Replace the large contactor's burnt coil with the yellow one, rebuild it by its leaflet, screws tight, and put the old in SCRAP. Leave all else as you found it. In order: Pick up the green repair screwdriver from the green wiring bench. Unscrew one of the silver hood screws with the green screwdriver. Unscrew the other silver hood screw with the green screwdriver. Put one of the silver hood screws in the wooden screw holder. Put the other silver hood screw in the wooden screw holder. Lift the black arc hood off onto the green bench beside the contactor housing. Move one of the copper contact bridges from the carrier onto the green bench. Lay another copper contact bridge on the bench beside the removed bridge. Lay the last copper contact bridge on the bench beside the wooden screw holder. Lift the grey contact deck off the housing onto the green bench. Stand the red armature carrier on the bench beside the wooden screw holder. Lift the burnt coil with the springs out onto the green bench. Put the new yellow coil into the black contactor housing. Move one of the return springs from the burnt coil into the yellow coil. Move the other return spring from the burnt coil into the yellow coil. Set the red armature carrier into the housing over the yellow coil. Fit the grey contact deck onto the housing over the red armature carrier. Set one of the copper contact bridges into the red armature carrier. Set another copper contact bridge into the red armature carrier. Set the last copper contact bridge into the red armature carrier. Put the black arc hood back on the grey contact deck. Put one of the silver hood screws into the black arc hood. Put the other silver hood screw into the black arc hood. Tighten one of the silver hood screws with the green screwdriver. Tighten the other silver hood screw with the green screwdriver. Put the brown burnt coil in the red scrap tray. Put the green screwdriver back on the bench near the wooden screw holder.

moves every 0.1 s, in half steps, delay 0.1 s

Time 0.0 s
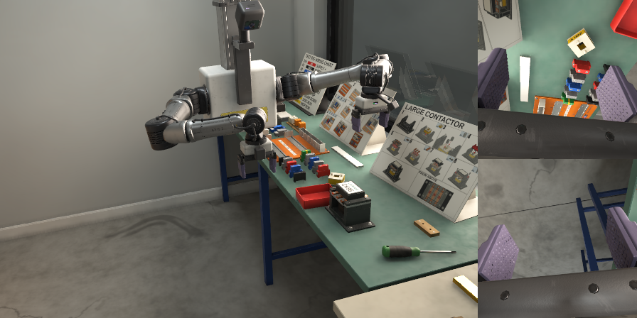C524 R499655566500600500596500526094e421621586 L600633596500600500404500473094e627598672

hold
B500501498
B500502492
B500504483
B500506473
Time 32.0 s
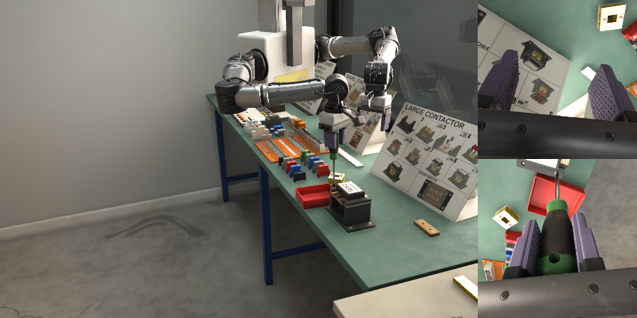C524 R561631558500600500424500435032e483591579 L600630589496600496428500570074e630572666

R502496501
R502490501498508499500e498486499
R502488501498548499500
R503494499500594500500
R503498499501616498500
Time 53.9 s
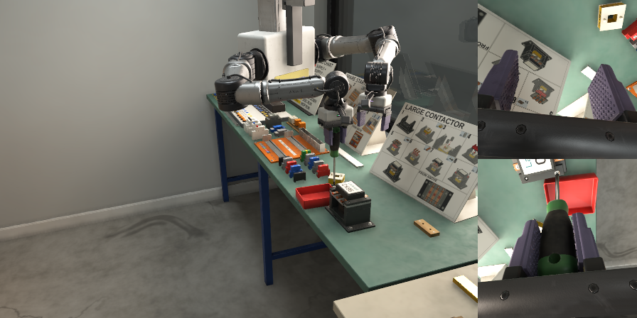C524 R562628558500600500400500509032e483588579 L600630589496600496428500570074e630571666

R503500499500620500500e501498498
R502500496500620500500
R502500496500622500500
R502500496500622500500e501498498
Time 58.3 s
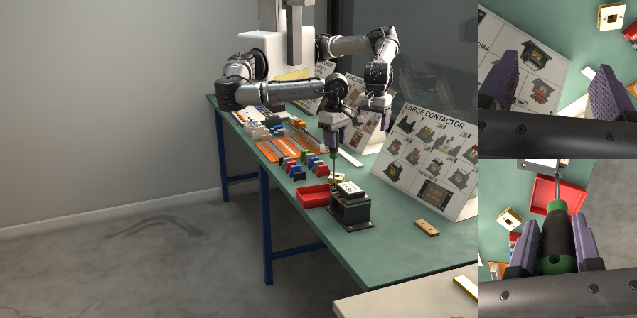C524 R561630557500600500424500435032e482589579 L600630589496600496428500570074e630572666

hold
R500490500
R500474500500504500500
R504462497500518500500e502478501
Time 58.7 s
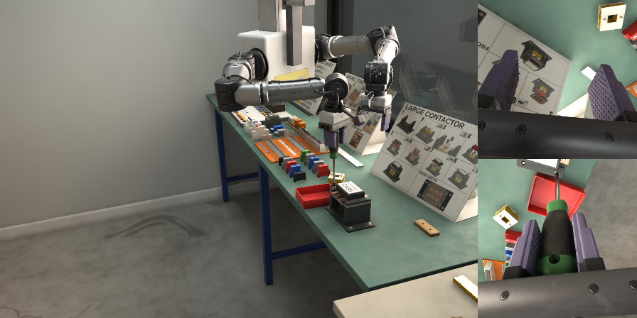C524 R561629558500600500424500435032e482588579 L600630589496600496428500570074e630572666

R505462496500532500500e504476500
R508468493500548500500
R512472490500564500500
R513476489500582500500
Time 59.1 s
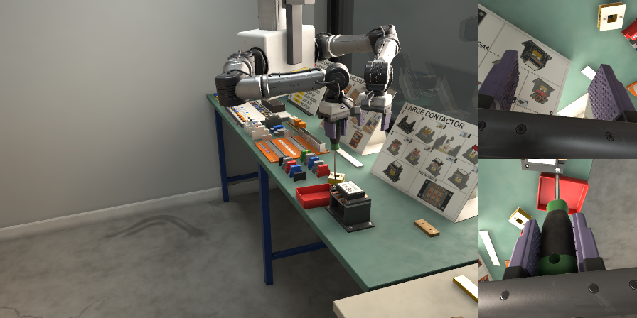C524 R562621556500600500409500459032e485584579 L600630589496600496428500570074e630571666

R511476488500594500500
R514480487500600500500e515484501
R515484485500602500500
R515486485500604500500
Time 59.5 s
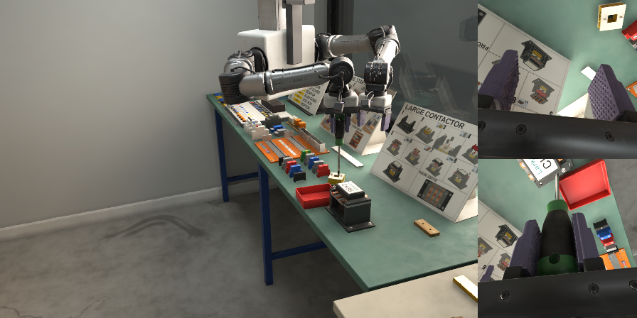C524 R565616553500600500407500537032e489582579 L600630589496600496428500570074e630572666

R515488485500604500500
R515490488499604502500e521488502
R514492487500604500500e520488501
R515494485500604500500e520496501
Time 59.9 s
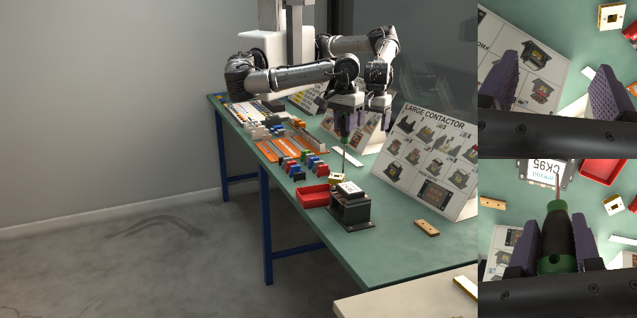C524 R568614551500600500451500587032e493580579 L600630589496600496428500570074e630572666

R515494485500604500500e520494501
R515498485500604500500e520496501
R514498487500604500500e520498501
R514500487500606500500e521494502
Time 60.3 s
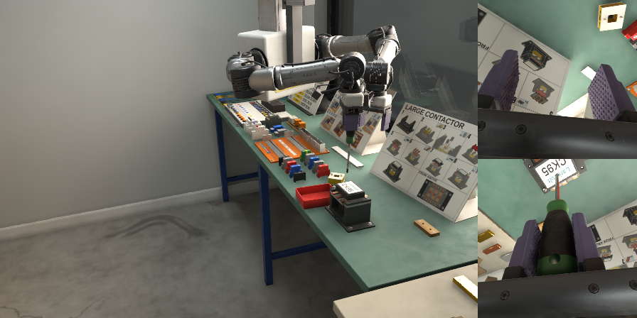C524 R571613547500600500526500597032e497580579 L600630589496600496428500570074e630571666

R516500486500606500500
R516500486500604500500
R514502487500604500500
R514506487500604500500
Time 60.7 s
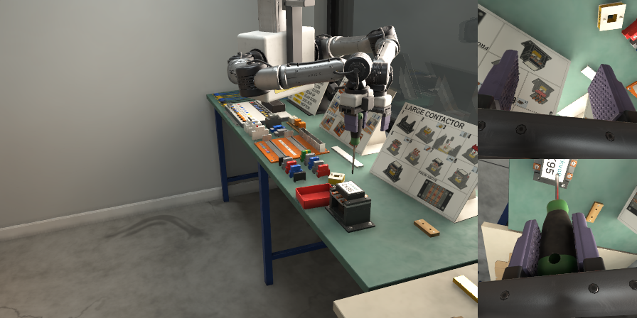C524 R574614544500600500587500550032e502579580 L600630589496600496428500570074e630572666

R515506485500604500500e521496504
R515508485500604500500
R515510485498604499500
R514516487500604500500
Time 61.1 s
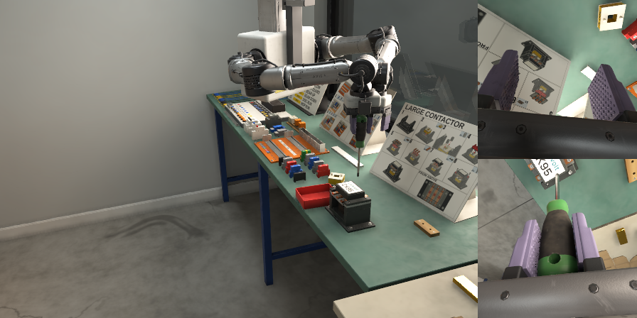C524 R577615541500600500597500475032e507580580 L600630589496600496428500570074e630572666

R515518488500602500500
R514522487500594500500e521504504
R511524488500584500500e513504505
R509526491500570500500
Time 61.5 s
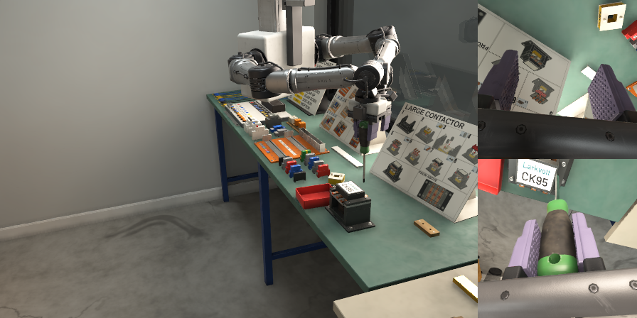C524 R580620538500600500556500417032e511581581 L600630589496600496428500570074e630572666

R508532493500554500500
R505532496500536500500
R504528497500520500500
R501516498500510500500
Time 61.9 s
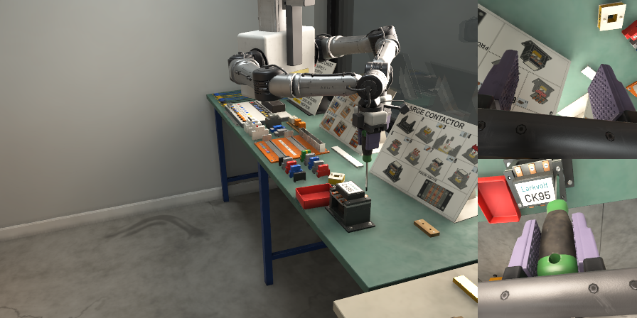C524 R581627537500600500522500402032e513585581 L600630589496600496428500570074e630572666

hold
hold
R500500500
hold
R504502502
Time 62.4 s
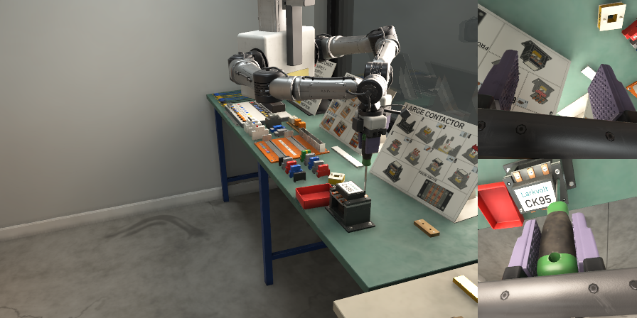C524 R582628537500600500520500402032e513585581 L600630589496600496428500570074e630572666

R507502504
R509502505
R508500502
R504500500
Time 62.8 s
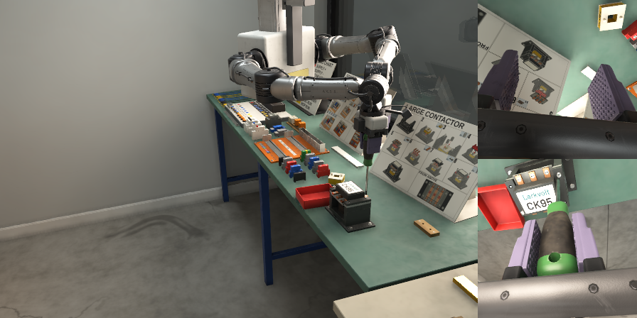C524 R583628537500600501520500402032e515586582 L600630589496600496428500570074e630572666

hold
hold
R500504500
R500508500
R500512500
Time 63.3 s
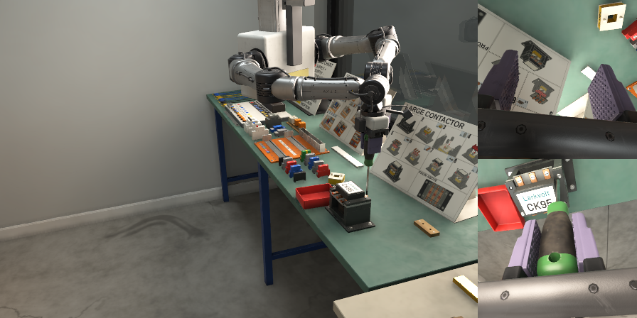C524 R583629537500600500520500402032e515586582 L600630589496600496428500570074e630572666

R500514500498492499500
R499508502498450499500
R497508501498404499500e494500499 Le500498500
R496508503500382500500e496498498
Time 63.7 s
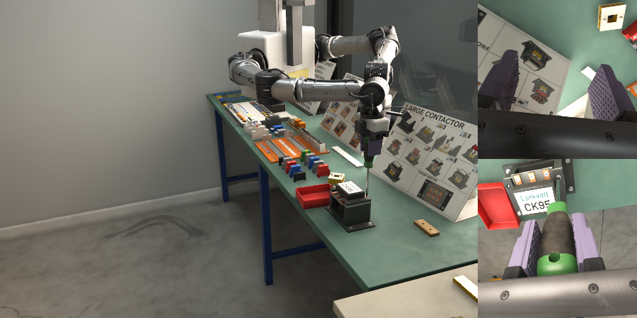C524 R583630537500600500554500416032e514587581 L600630589496600496428500570074e630572666

R496504503500380500500e491500500
R495504502500380500500
R495504502500380500500
R496504500500378500500e499498497
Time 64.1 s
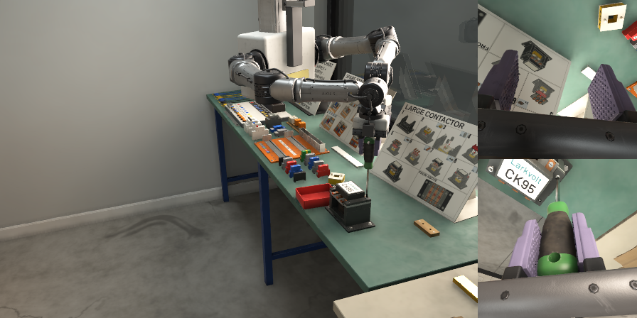C524 R582630538501600500599499489032e513587581 L600630589496600496428500570074e630572666

R495504497499378502500
R496504495499378502500
R496502495500380500500
R498502495500380500500e502498501 Le498500499
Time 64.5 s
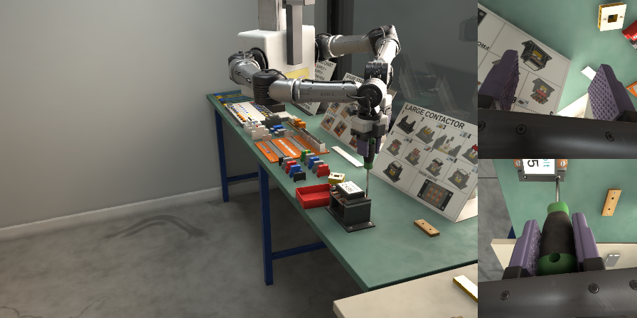C524 R582631537500600500578500563032e512587581 L600630589496600496428500570074e630571666

R500502496497380501500
R502502496497380501500
R503502495497378501500
R503502495498378499500e504496502
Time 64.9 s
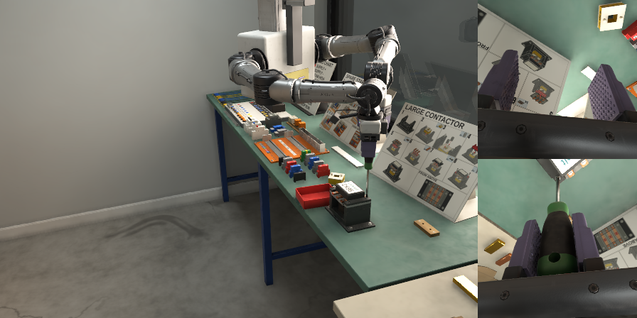C524 R581631536500600501488499599032e514587581 L600630589496600496428500570074e630571666

R503502495498380499500
R504502497498380499500
R505502498498380499500
R505502498499380497500e504498500
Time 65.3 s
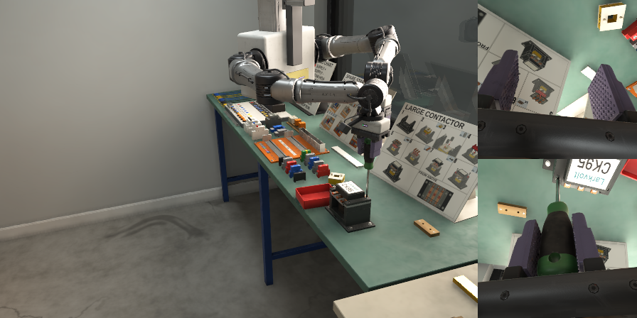C524 R582631536499600500415499553032e515587582 L600630589496600496428500570074e630571666

R505502498499378497500
R506502501499378497500
R507502504498388499500
R505502503498430499500
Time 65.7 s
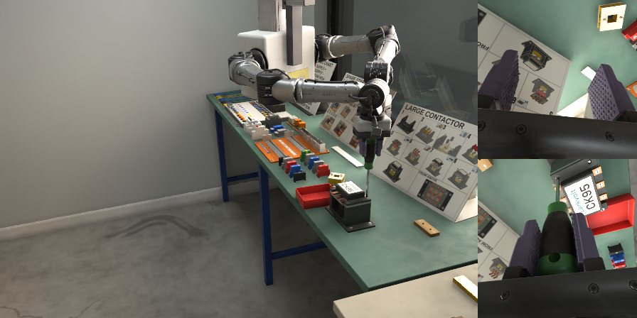C524 R583631536499600500402500478032e516587582 L600630589496600496428500570074e630571666

R504502502501474498500
hold
R502502501
R502500501
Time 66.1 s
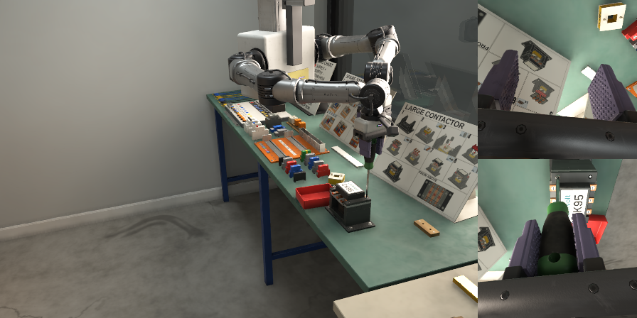C524 R583631536499600500409499458032e516587582 L600630589496600496428500570074e630571666

R501494503
R500486504499508497500e493488496
R499486502501550498500e494486499 Le502504501
R498494499500596500500e501492498
R498500499500616500500
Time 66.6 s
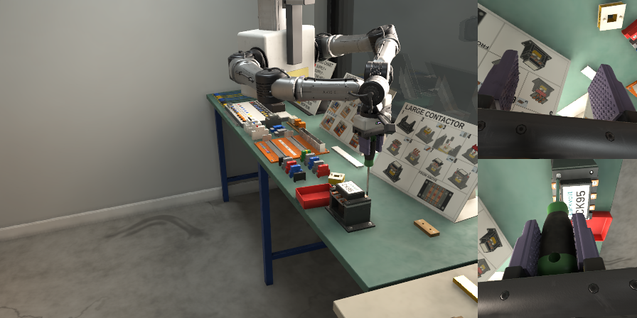C524 R583629536500600500402500482032e515586582 L600630589496600496428500570074e630572666

R498498499500620500500
R496500498500620500500e498500499
R497498501500620500500
R497498501500620500500
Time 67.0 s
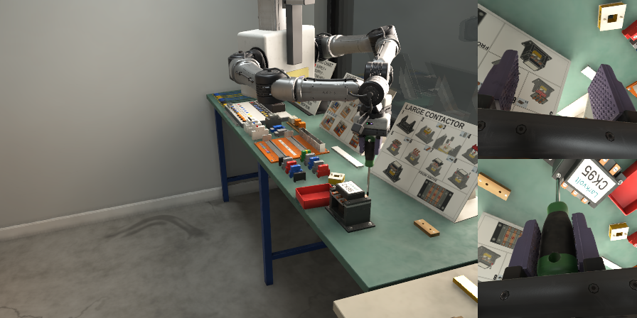C524 R582629536500600500424500565032e514586582 L600630589496600496428500570074e630572666

R497500501500622500500e496494500
R497502501500622500500
R496498503500622500500
R498498504500620500500
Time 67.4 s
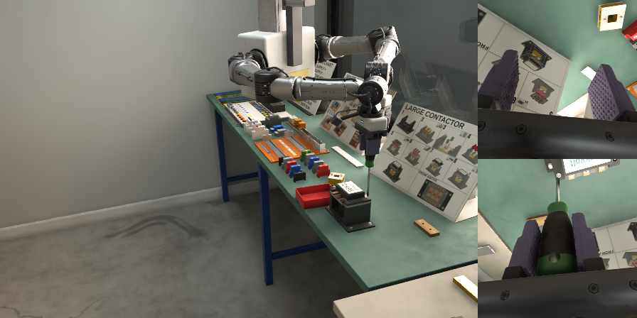C524 R582629536500600499504501600032e513586581 L600630589496600496428500570074e630572666

R501500503501620498500e496498500
R501500503501620498500
R501500503500620500500
R503498504500620500500
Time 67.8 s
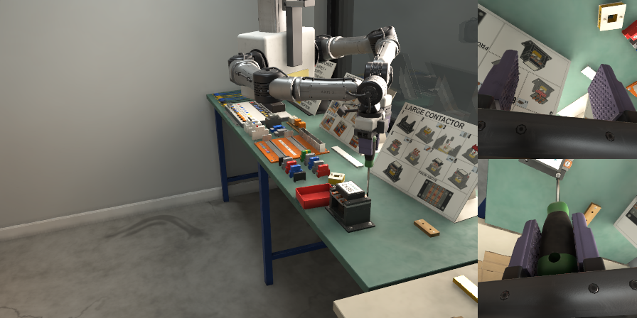C524 R582629537500600500586500550032e513586581 L600630589496600496428500570074e630572666

R504500502500620500500e502496501
R502500501500622500500
R503500499500622500500
R503502499501620498500e502500501
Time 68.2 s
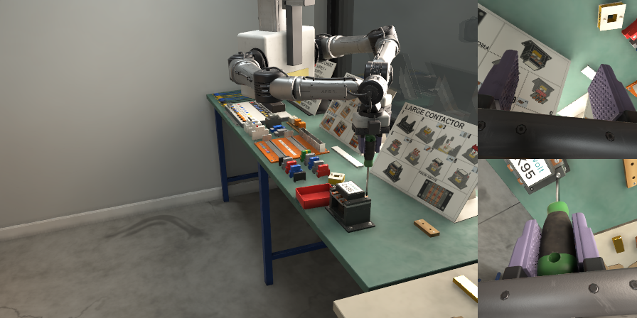C524 R582629537500600500593500463032e514586581 L600630589496600496428500570074e630572666

R504498500501620498500
R501498498500620500500
R501500498500612500500
R501510498500572500500
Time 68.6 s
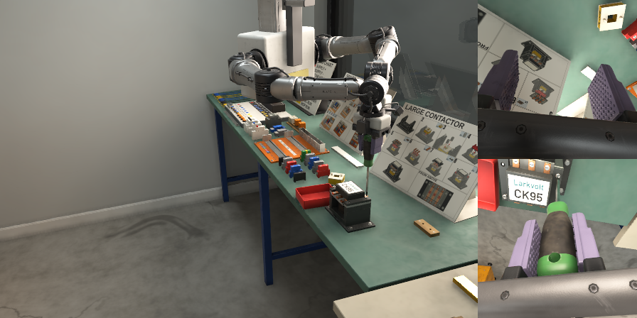C524 R583629537500600500541500409032e514586582 L600630589496600496428500570074e630572666

R500516500500518500500e497500501
R499512502500454500500
R497504501500406500500
R497502501499384502500
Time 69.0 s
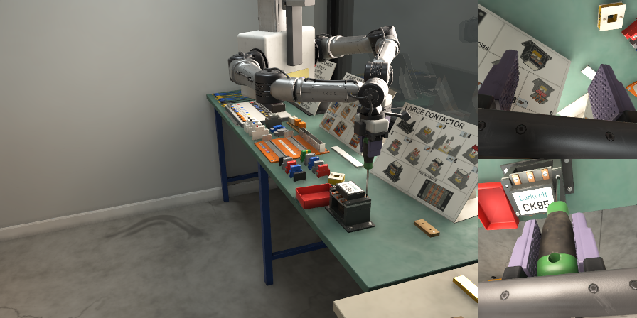C524 R583631537500600500553500415032e514586581 L600630589496600496428500570074e630572666

R497502501499378502500e497500501
R496502500500378500500
R496502498500378500500
R496502498498378499500e494498499
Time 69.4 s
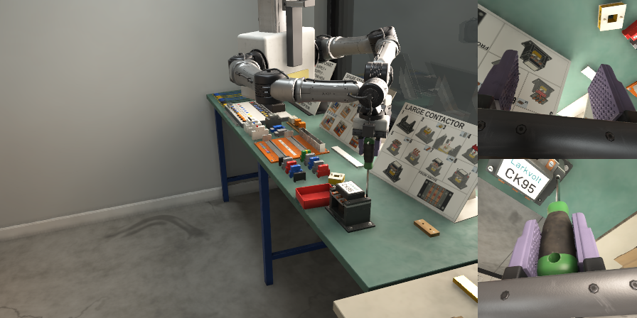C524 R582631537500600501598500478032e513587581 L600630589496600496428500570074e630572666

R498502499497380501500
R499502497497380501500
R499502497498380499500e498500499
R500502496498380499500
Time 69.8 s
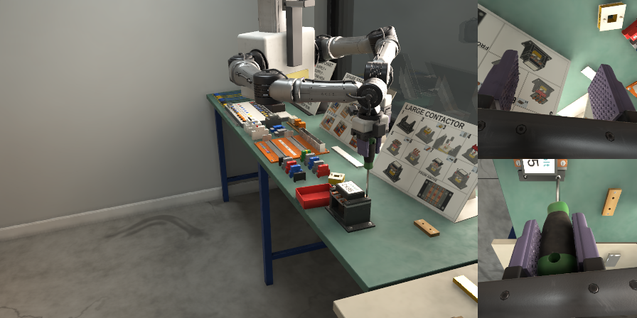C524 R582631537500600500578500563032e513587581 L600630589496600496428500570074e630572666

R502502496498378499500
R502502496498378499500e502498501
R504502497498380499500
R504502497498380499500
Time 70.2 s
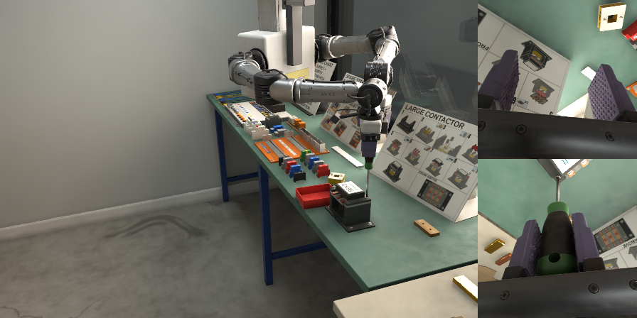C524 R582631536500600501499499600032e514586581 L600630589496600496428500570074e630572666

R504502497498380499500
R504502497501380498500e504498500
R504502500501378498500
R504502502499378497500
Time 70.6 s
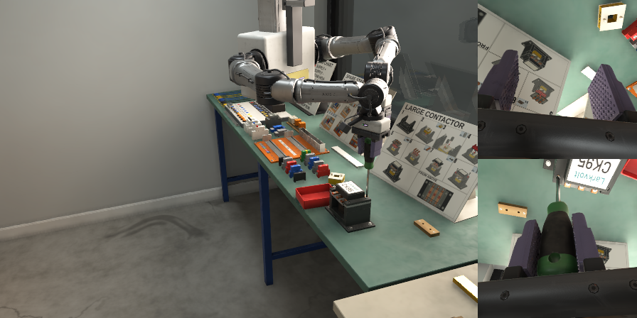C524 R582631536499600500415499553032e515586582 L600630588496600496428500570074e630571666

R504502502501380498500
R504502502501380498500e502500501
R504502502500388500500
R503502504500428500500
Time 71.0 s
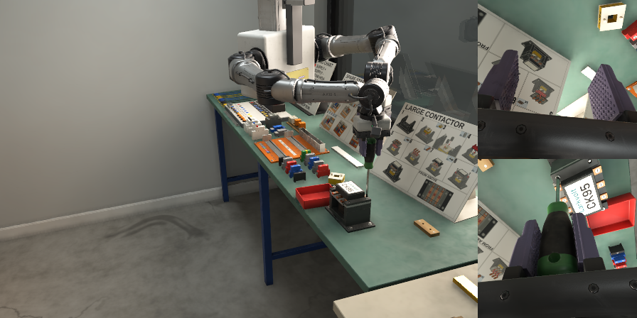C524 R583630536500600500405500469032e515587582 L600630589496600496428500570074e630572666

hold
hold
hold
R501488503
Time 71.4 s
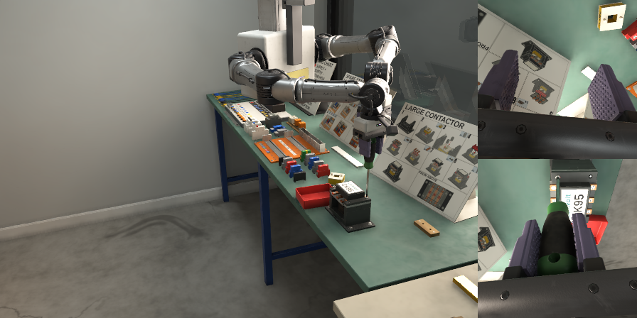C524 R583630536500600499409499458032e515587582 L600630589496600496428500570074e630572666

R501476503501508498500
R500478500501544498500
R499490497500582500500e499490502
R498498499500602500500e500490500
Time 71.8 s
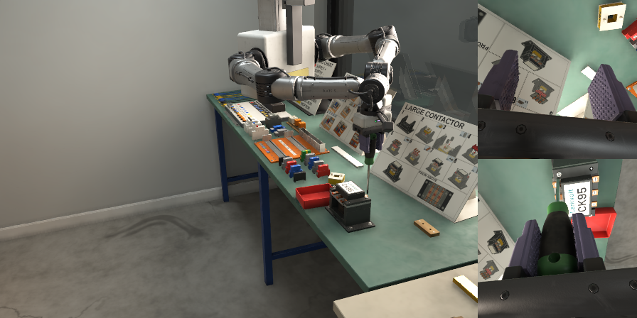C524 R583627536500600500400500497032e515585582 L600630589496600496428500570074e630572666

R498498499500606500500
R499498497500606500500
R499500497500604500500
R498500499500604500500
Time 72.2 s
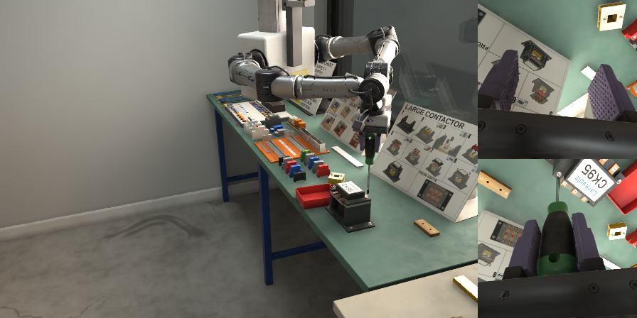C524 R583627536500600499427500569032e515585582 L600630589496600496428500570074e630572666

R497500501500598500500e496496500
R497500501500562500500
R498498499500524500500
hold
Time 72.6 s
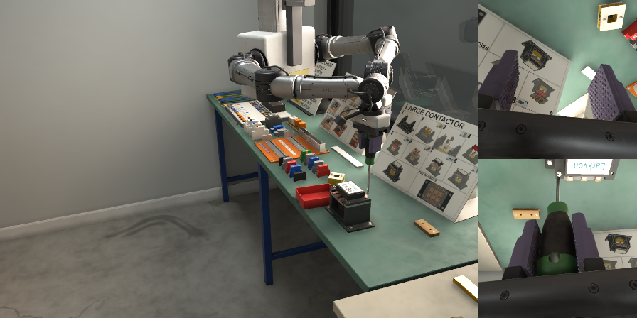C524 R582627536500600500458500591032e514585582 L600630589496600496428500570074e630572666

hold
R497500501500540500500
R494502503500582500500
R494502503501600498500
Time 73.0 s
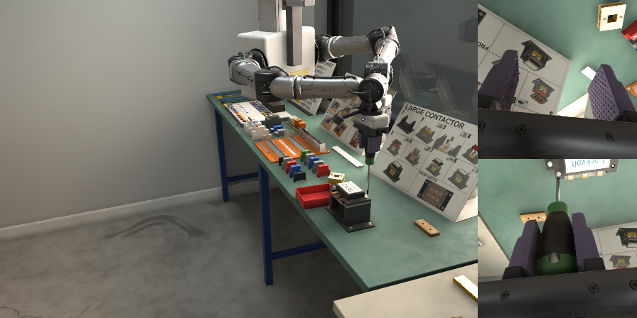C524 R582627536500600499486501599032e513585581 L600630589496600496428500570074e630572666

R496502503501600498500e492498498
R499500502500600500500
R501498503500600500500
R501500503500600500500
